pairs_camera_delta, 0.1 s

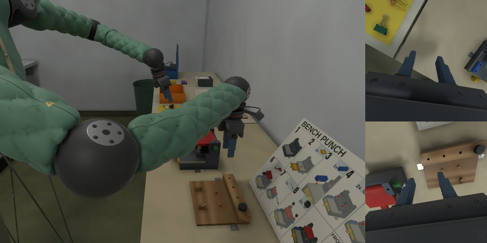R 156 95 827, -3 91 41, 11 41 -91, 48. L -71 -118 1201, 28 81 52, 41 39 -83, 44. Base. Camera 1349, 3 -91 -41

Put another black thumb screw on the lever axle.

R: position x=+8 y=+31 z=-40 rotation rx=+0.3 ry=-8.4 rz=-3.8 | L: position x=+0 y=+0 z=+0 | base forward=+0 left=+0 turn_left=+0.0
